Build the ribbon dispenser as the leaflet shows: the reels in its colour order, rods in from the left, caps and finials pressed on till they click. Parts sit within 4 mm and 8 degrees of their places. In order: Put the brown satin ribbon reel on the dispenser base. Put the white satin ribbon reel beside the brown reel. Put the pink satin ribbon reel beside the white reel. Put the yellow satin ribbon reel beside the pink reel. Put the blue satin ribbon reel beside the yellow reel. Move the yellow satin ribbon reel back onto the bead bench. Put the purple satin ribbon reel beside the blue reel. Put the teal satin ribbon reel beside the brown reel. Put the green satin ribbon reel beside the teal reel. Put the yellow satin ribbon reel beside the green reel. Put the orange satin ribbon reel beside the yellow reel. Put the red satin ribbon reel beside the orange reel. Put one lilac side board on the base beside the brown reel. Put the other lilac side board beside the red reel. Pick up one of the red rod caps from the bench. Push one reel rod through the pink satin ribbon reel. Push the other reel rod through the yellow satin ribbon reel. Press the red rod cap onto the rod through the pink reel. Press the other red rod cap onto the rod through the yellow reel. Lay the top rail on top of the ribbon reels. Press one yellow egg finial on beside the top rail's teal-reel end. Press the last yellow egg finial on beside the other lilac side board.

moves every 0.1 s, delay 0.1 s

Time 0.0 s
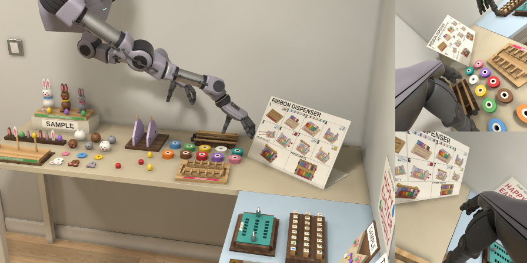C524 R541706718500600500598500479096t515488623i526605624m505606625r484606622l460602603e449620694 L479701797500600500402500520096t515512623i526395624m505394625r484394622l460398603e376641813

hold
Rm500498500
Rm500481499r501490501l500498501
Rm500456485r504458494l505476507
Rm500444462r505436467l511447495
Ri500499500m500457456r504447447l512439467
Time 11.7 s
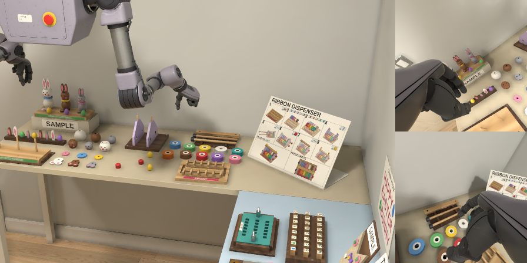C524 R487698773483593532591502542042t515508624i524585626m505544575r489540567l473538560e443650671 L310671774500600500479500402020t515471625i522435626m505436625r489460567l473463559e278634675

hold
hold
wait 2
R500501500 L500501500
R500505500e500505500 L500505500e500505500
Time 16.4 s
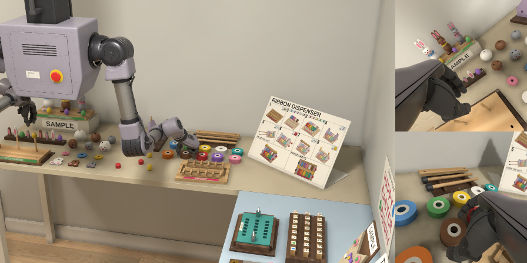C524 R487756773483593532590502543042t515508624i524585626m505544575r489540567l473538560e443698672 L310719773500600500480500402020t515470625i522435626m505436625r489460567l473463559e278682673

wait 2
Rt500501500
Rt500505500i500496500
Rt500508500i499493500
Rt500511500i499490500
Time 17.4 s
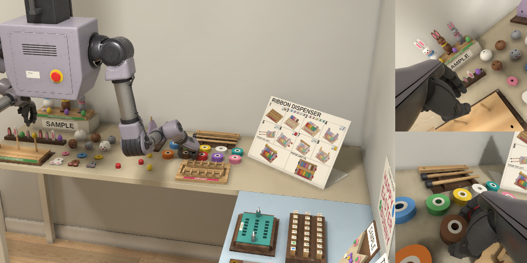C524 R488759773483593532591502542033t515513625i523578626m505544574r489540566l473538560e443698672 L310719773500600500480500402020t515470625i522435626m505436625r489460567l473463559e278682673

R500499500t503533491i497469490m500500497r500500497l500500497
R501489499499499499500t504536490i497466489m500500497r500500497
R503479497497497497500m500500497r500500497l500500498
R509480495494494493500t507535491m500500497r500500497l500500498
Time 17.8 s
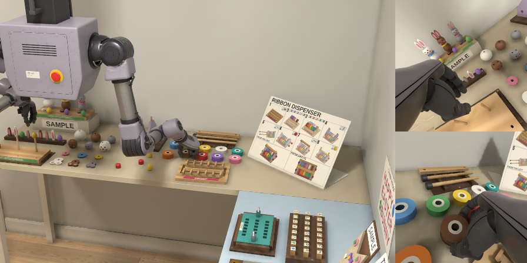C524 R488756772484594531590502543030t512516624i523577625m505544570r489540562l473538557e443698672 L310719773500600500480500402020t515470625i522435626m505436625r489460567l473463559e278682673

R513487492491491489500m500500497r500500497l500500498
R514490490490489487500
R514491489490489487500t508535490m500500497r500501497l500501498
R514492489489490487500
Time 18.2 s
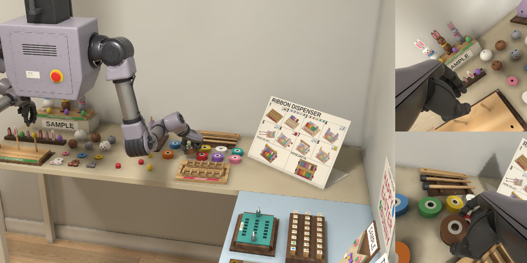C524 R493750768495598517583494555030t512515624i523577625m505544567r489540559l473538554e446697670 L310719773500600500480500402020t515470625i522435626m505436625r489460567l473463559e278682673

R514492490489490487500m500500497l500501498
R514493490490489487500m500501498r500501499l500501498
R514494489490489488500
R514494489489489487500
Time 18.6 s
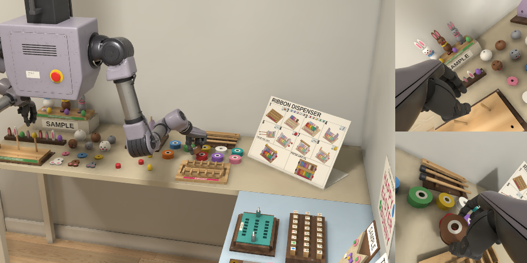C524 R500747763513599503572489568030t514516624i523577625m505544564r488542557l472539552e449696669 L310719773500600500480500402020t515470625i522435626m505436625r489460567l473463559e278682673

R513495490489489487500m500501499r500501499l500501499
R513495489490489487500
R514496489490489487500
R514496489490489487500
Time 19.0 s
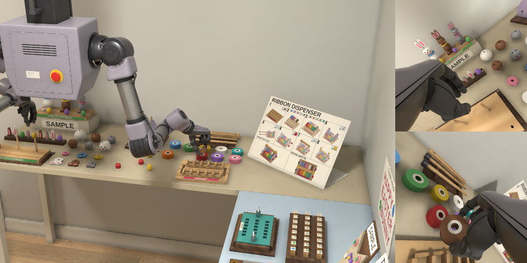C524 R506744758531595492558488580031t514516624i523577625m505545563r488543556l472540551e451695666 L310719773500600500480500402020t515470625i522435626m505436625r489460567l473463559e278682673

R514497489490490487500
R514497488489490487500
R514497488489489487500
R514497489490489487500
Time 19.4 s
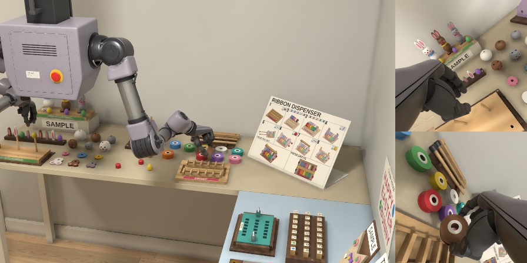C524 R513743753550585484543492590031t514516624i523577625m505545563r488543556l472540551e454694663 L310719773500600500480500402020t515470625i522435626m505436625r489460567l473463559e278682673

R514497488490489487500
R514497488489489487500
R514497488490489488500
R514497488490490488500
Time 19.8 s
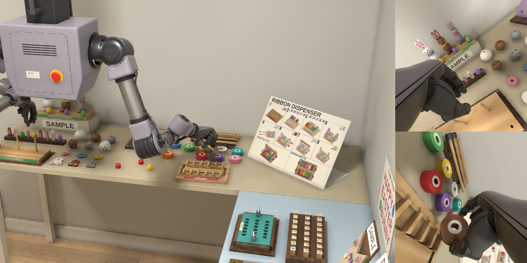C524 R519741749568571482527499596031t514516624i523577625m505545563r488543556l472540551e456692659 L310719773500600500480500402020t515470625i522435626m505436625r489460567l473463559e278682673

R513498488490490488500t508535490i497465488
R510504491493492491500
R506509495496495494500
R503508498
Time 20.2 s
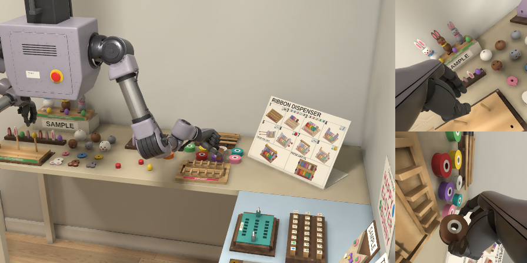C524 R525741744579559483515508599031t516515624i523577625m505545563r488543556l472540551e460690655 L310719773500600500480500402020t515470625i522435626m505436625r489460567l473463559e278682673

hold
R500501500500500500500
hold
hold
R499503499499501500500
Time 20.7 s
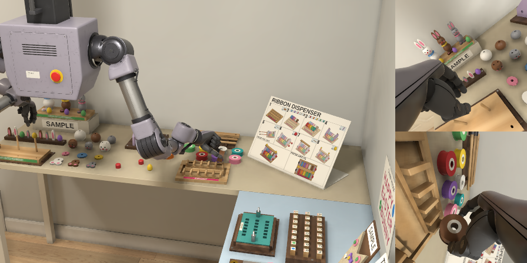C524 R525742744581557484514508599031t516515624i523577625m505545563r488543556l472540551e460690655 L310719773500600500480500402020t515470625i522435626m505436625r489460567l473463559e278682673

R499506498499502499500t504535490
R500505498
R502503498500501499500
R501504499499501494500
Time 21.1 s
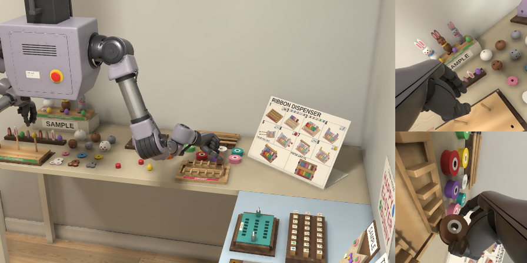C524 R525744743581556482516509598031t515515624i523577625m505545563r488543556l472540551e458691656 L310719773500600500480500402020t515470625i522435626m505436625r489460567l473463559e278682673

R497506500498501489500
R493509501498500486500
R493509501498500486500
R495509501498499489500
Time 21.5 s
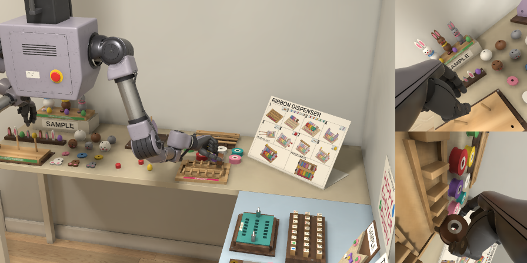C524 R524746743588542480518509598031t515515624i523577625m505545563r488543556l472540551e455693658 L310719773500600500480500402020t515470625i522435626m505436625r489460567l473463559e278682673

R497508501499499494500
hold
R500501500
R500500500500500500500
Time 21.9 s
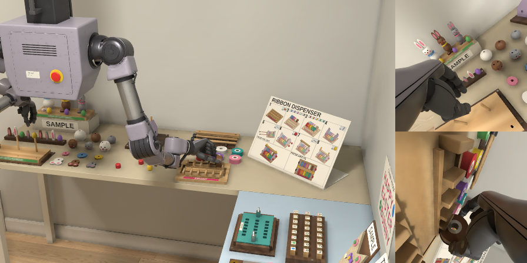C524 R523749744592535480518508598031t515515624i523577625m505545563r488543556l472540551e453694661 L310719773500600500480500402020t515470625i522435626m505436625r489460567l473463559e278682673

hold
hold
Rt504527494i497473493
Rt501509499i499491499
Rt500499500i500501500
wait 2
Rt501500500i500500499
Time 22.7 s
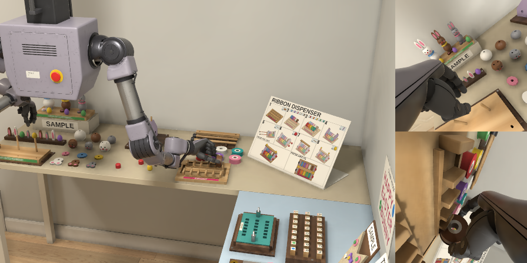C524 R523749744592535480518508598034t514513624i523579626m505545563r488543556l472540551e452694661 L310719773500600500480500402020t515470625i522435626m505436625r489460567l473463559e278682673

Rt500498500i500502500
Rt500493499i500506500m500499503r500499503l500499502
Rt500492500i501509501m500498507r500499505l500499504
Rt500495500i500505500m500498507r500499505l500499504
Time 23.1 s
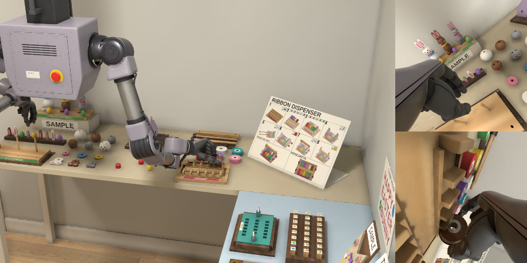C524 R523749744592535480518508598040t515509624i524583626m505545564r488542557l472540552e452694661 L310719773500600500480500402020t515470625i522435626m505436625r489460567l473463559e278682673

Rt500499500i500501500m500499507r500499506l500499505
Rt500502500i500498500m500500505r500499505l500499504
R500497500r500499504l500499504
R500488502501501501500i500499500m500500502r500499503
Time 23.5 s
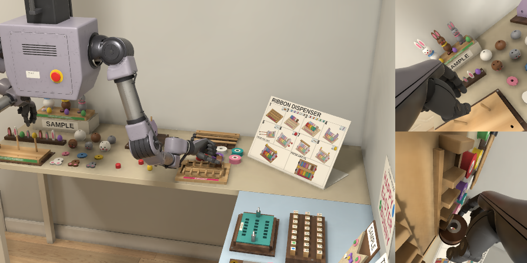C524 R523749744592535480518508598043t515507624i524586626m505543573r489541564l473538557e452694661 L310719773500600500480500402020t515470625i522435626m505436625r489460567l473463559e278682673

R501478504503503503500
R502479509507505508500m500500501
R503484513510508512500
R503487516511509513500
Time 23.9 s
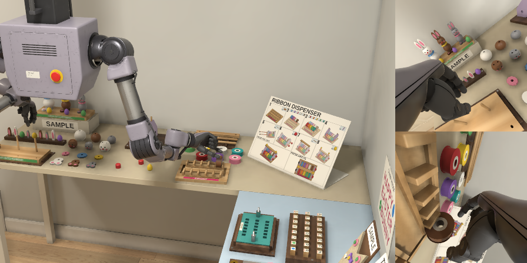C524 R523742746587543478523503597042t515508624i524585626m505543574r489540566l473538559e453694660 L310719773500600500480500402020t515470625i522435626m505436625r489460567l473463559e278682673

R503488517511509513500
R503490516511509513500
R503491516512509514500
R504495515511509514500
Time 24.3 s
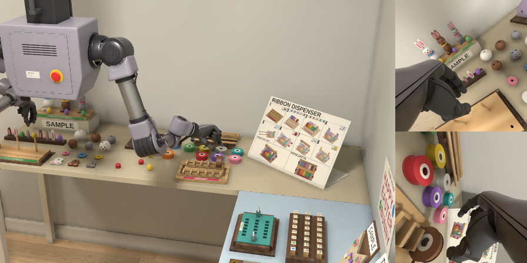C524 R524738752574563476536494593042t515508624i524585626m505543574r489540566l473538559e455694665 L310719773500600500480500402020t515470625i522435626m505436625r489460567l473463559e278682673

R504499515511509514500
R504502515511509513500
R504504515512510514500
R504505514512509514500
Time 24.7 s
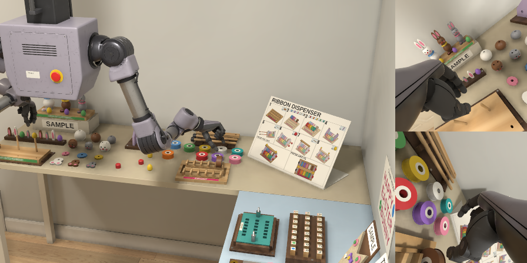C524 R525738759556580479550487586042t515508624i524585626m505543574r489540566l473538559e458694671 L310719773500600500480500402020t515470625i522435626m505436625r489460567l473463559e278682673

R504504514512509513500
R504505514511509513500
R504505514511509514500
R504505514512509514500
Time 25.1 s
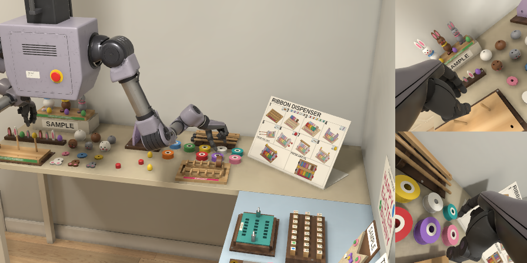C524 R526741765537592487563485576042t515508624i524585626m505543574r489540566l473538559e462693677 L310719773500600500480500402020t515470625i522435626m505436625r489460567l473463559e278682673

R505506513512509513500
R504506514512509513500
R504506514511508514500
R504506514511509514500
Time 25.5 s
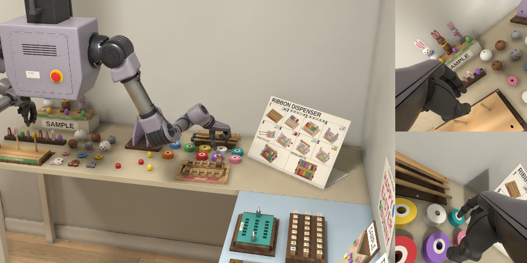C524 R527744772514599502577488563042t515508624i524585626m505543574r489540566l473538559e466691682 L310719773500600500480500402020t515470625i522435626m505436625r489460567l473463559e278682673

R505506513511509513500
R504506513512509513500
R504506513512509514500
R504507513512509514500
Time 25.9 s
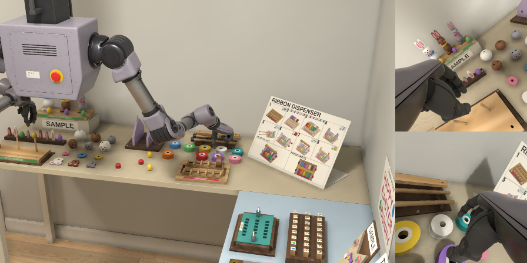C524 R528747778498599516585493552042t515508624i524585626m505543574r489540566l473538559e468690686 L310719773500600500480500402020t515470625i522435626m505436625r489460567l473463559e278682673

R504507512511508512500
R503509509509507510500
R502510506506505507500
R500507503
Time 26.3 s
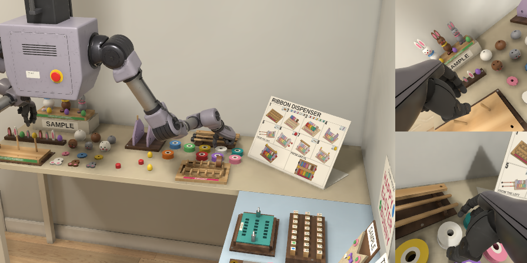C524 R529750783485594530591501542042t515508624i524585626m505543574r489540566l473538559e470688689 L310719773500600500480500402020t515470625i522435626m505436625r489460567l473463559e278682673

hold
R500500500
hold
R500502500
R500508500
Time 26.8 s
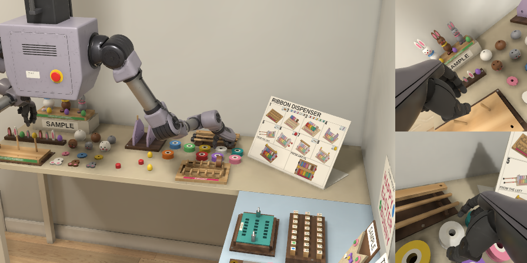C524 R529751783483593532591502541042t515508624i524585626m505543574r489540566l473538559e470688691 L310719773500600500480500402020t515470625i522435626m505436625r489460567l473463559e278682673

R500515501
R500517500
R500515500
R500509500
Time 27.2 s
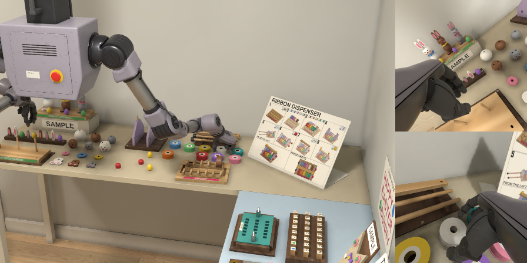C524 R529757783483593532591502541042t515508624i524585626m505543574r489540566l473538559e469688694 L310719773500600500480500402020t515470625i522435626m505436625r489460567l473463559e278682673

R500504500500499500500
hold
R500499500500500500500
hold
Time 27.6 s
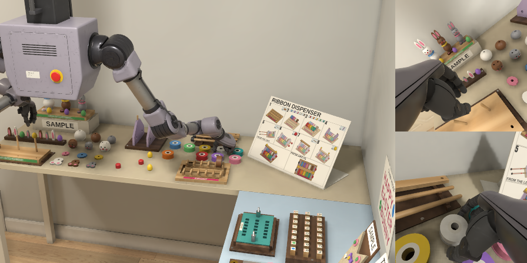C524 R529758784483593531591502542042t515508624i524585626m505543574r489540566l473538559e468688695 L310719773500600500480500402020t515470625i522435626m505436625r489460567l473463559e278682673

hold
Ri500498500
Rt500504500i499495500
Rt500507500i499492500
Rt500510500i499490500
